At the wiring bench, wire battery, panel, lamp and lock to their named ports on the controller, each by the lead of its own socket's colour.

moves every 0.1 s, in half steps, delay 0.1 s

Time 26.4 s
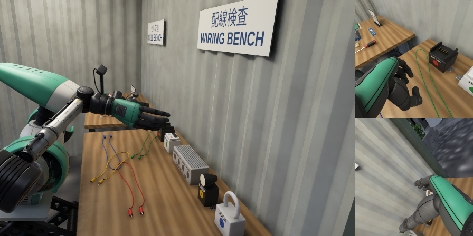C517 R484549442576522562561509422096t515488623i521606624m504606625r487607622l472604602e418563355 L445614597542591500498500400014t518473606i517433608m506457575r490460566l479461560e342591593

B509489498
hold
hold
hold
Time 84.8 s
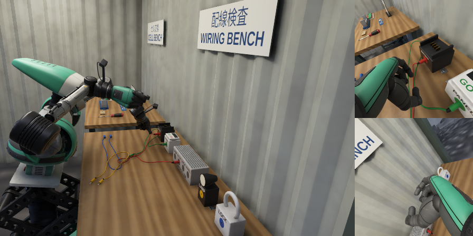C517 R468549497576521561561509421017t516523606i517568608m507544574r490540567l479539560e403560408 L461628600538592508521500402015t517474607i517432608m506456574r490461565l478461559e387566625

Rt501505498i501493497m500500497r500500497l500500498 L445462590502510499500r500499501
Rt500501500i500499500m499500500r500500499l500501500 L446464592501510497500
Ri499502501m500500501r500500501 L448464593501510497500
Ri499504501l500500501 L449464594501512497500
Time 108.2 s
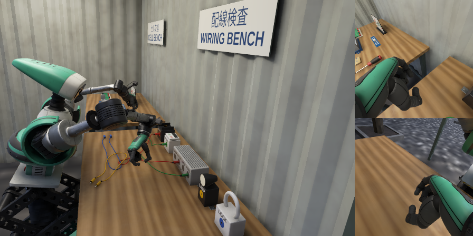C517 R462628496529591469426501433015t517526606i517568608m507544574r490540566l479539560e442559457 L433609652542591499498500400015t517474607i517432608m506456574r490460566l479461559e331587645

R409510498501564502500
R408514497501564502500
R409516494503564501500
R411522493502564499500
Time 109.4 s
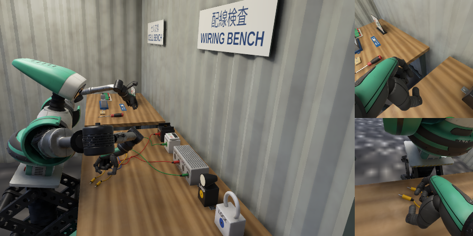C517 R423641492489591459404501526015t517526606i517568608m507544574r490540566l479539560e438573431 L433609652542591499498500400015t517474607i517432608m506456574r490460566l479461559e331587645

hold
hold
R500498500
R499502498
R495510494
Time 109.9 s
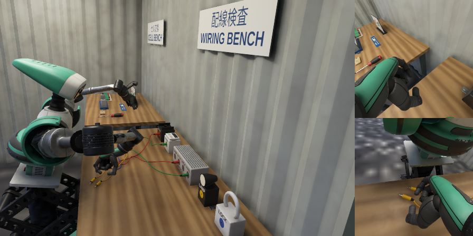C517 R423641492489591460404500527015t517526606i517568608m507544574r490540566l479539560e438573431 L433609652542591499498500400015t517474607i517432608m506456574r490460566l479461559e331587645

R490520487e499520487
R486530484e499528483
R487536486e501530488
R489536490500498500500e504524494
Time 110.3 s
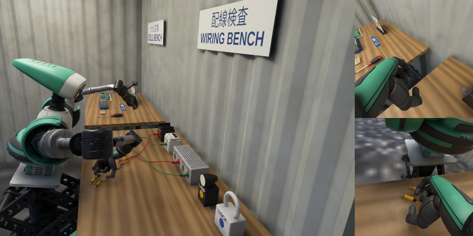C517 R422644490489591459404500527015t517526606i517568608m507544574r490540566l479539560e438576429 L433609652542591499498500400015t517474607i517432608m506456574r490460566l479461559e331587645

R493530494
R496524497
R500514500
R500506500i500499499
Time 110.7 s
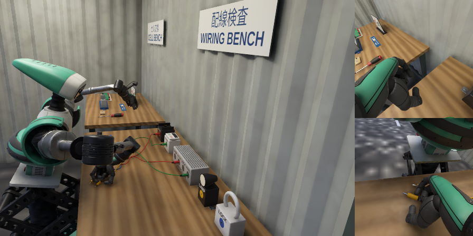C517 R420651488489591459403500526015t517526606i517568608m507544574r490540566l479539560e438580428 L433609652542591499498500400015t517474607i517432608m506456574r490460566l479461559e331587645

Ri500499500
hold
hold
R500504500
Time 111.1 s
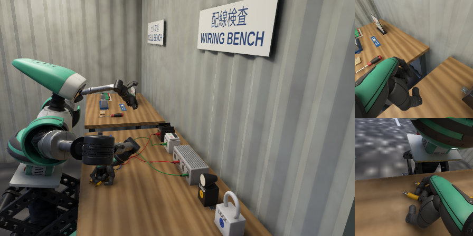C517 R420652488489591459403500526014t517526606i517567608m507544574r490540566l479539560e439580428 L433609652542591499498500400015t517474607i517432608m506456574r490460566l479461559e331587645

R500506500i499500500
Rt500500501
Rt500500501
hold
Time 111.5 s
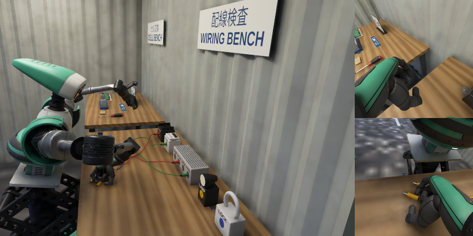C517 R420652488489591459403500526014t517526606i517567607m507544574r490540566l479539560e439580429 L433609652542591499498500400015t517474607i517432608m506456574r490460566l479461559e331587645

Rt500500501i499501501
R499506498
Rt500505501i500496501
R496506500
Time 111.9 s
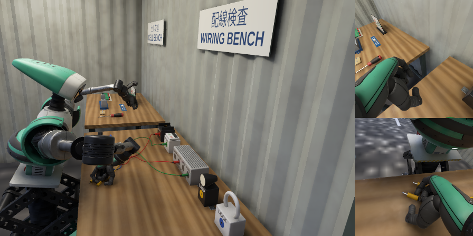C517 R420652488490591459403500526013t518527606i517567607m507544574r490540566l479539560e439580429 L433609652542591499498500400015t517474607i517432608m506456574r490460566l479461559e331587645

R494506501t500505500
R494508501i500495501
Ri500496501
R497506499t499502500i500496501
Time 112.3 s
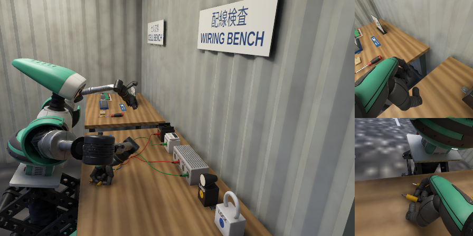C517 R419652489489591459403500526006t518531606i518562607m507544574r490540566l479539560e439580429 L433609652542591499498500400015t517474607i517432608m506456574r490460566l479461559e331587645

Rt499502501i500496501
Rt499503500i500496500
Rt499504500i500496500
Rt499502500i500500501
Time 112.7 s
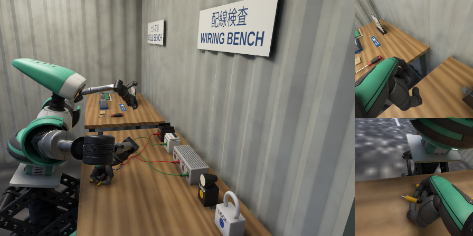C517 R419652489489591459403500526002t518533606i518558607m507544574r490540566l479539560e439580429 L433609652542591499498500400015t517474607i517432608m506456574r490460566l479461559e331587645

Rt500503499i501497499r500500499l500500499
Rt500507496i501493496m500500497r500500497l500500497
R501506497500500500500t501511494i502489494
Rm500500497r500500497
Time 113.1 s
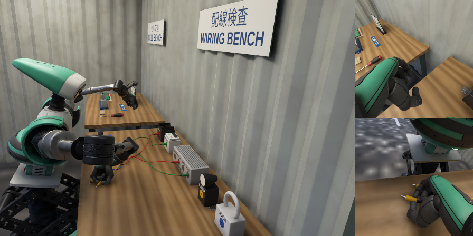C517 R419652489489591459403500526000t518535605i519557606m507544572r490540564l479540558e439580429 L433609652542591499498500400015t517474607i517432608m506456574r490460566l479461559e331587645

Rm500500497r500500497l501501498
Rm500500497l501501498
R501500497m500500497r500500497l500501498
R501494497499498498500m500500497r500500497l500500498
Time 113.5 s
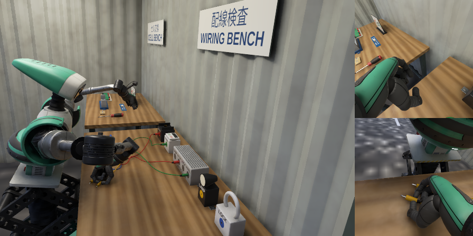C517 R419652489489591460403500526000t519536605i519557606m507544568r490540561l479540555e439580429 L433609652542591499498500400015t517474607i517432608m506456574r490460566l479461559e331587645

R503478496498488496500
R506460495498478492500t500506497i501493497m500500497r500501497l500500498
R520444491499464487500t500503499i501496499m500500497l500501498
R537438485500454485500
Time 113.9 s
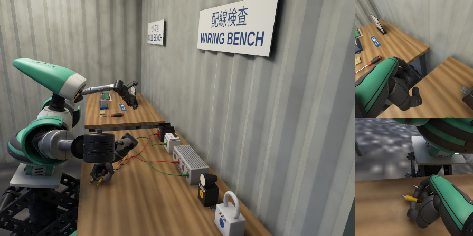C517 R421645488500591458401505512000t518535605i519557607m507544564r491541557l479541552e439576430 L433609652542591499498500400015t517474607i517432608m506456574r490460566l479461559e331587645

R555440476501448484500t500505498i501494497m500501498r499501499l500501499
R572448469503444483500t500507497i501493496l500501499e486472493
R582458464503442483500t500508496i501492495r499502499e483478488
R588468461504440485500t501509496i502491495
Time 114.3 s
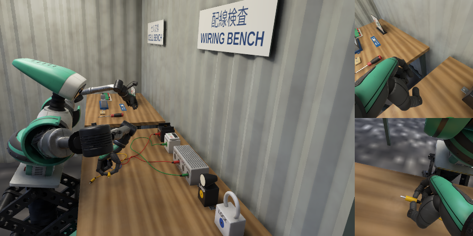C517 R433635483522591464403516480001t518535606i519556607m507545563r490542556l478542551e437572429 L433609652542591499498500400015t517474607i517432608m506456574r490460566l479461559e331587645

R590478460504438489500t501510495i502490494
R592484461505438491500t501511494
R596490460502438495500t501512494i502488494
R596496460501438497500
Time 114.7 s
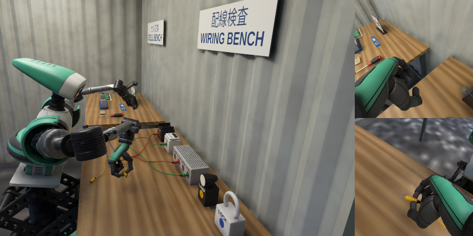C517 R452631476541589481421524443000t518535606i519556607m507545563r490543556l478542551e433572424 L433609652542591499498500400015t517474607i517432608m506456574r490460566l479461559e331587645

R596500460498438501500
R597504461497438504500
R598508463495438504500e482510480
R598512463491438504500e485512483
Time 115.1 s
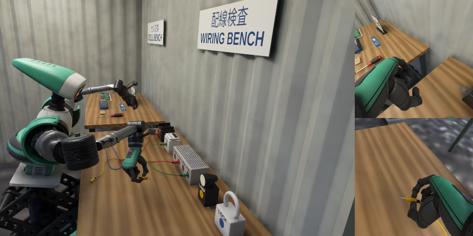C517 R473631468543590501456522413000t517535606i522555608m507545563r490543556l478542551e428577416 L433609652542591499498500400015t517474607i517432608m506456574r490460566l479461559e331587645

R597514466488438503500e490512489
R597520466486440504500e493514490
R597524470484440503500t503513494i499489493
R594528474481440502500
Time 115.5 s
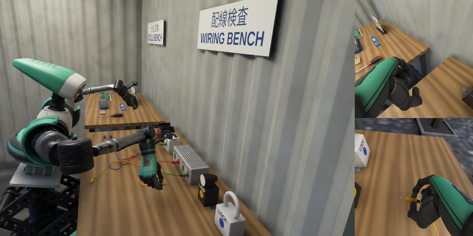C517 R490634462539592510489515402000t517535606i522555608m507545563r490543556l478542551e426578415 L433609652542591499498500400015t517474607i517432608m506456574r490460566l479461559e331587645

R584530481482446500500e503518496
R569530488483454497500e505526496
R550530494488464497500e507528497
R535524499492474497500
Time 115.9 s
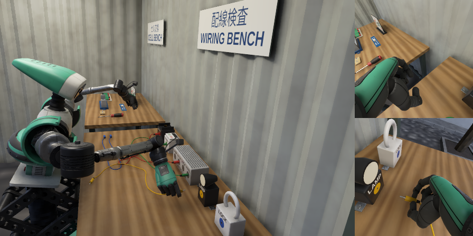C517 R505639459535593511524503403000t518535607i521556608m507545563r490543556l478542551e427582415 L433609652542591499498500400015t517474607i517432608m506456574r490460566l479461559e331587645

R518514500
hold
R500502500499500498500t503509495i499492495
Rt503505497i499495497
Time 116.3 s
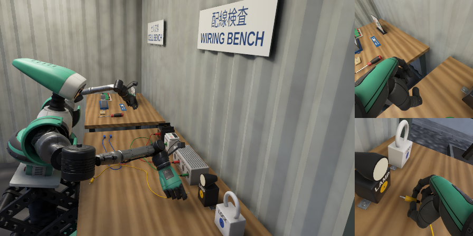C517 R509642459535593512532500405000t518535607i521556608m507545563r490543556l478542551e428584415 L433609652542591499498500400015t517474607i517432608m506456574r490460566l479461559e331587645

hold
hold
Rt500506497
R508498503500498500500
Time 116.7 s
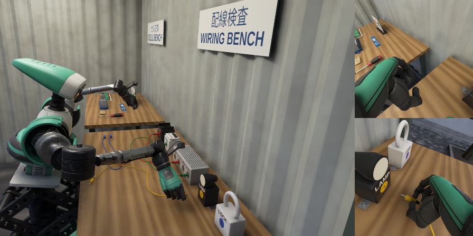C517 R509642459535593512532500405001t520534606i519556608m507545563r490543556l478542551e428584415 L433609652542591499498500400015t517474607i517432608m506456574r490460566l479461559e331587645

R529500506500496500500
R548502508502496499500
R551504509502496499500
R539502508t501507497i501494497
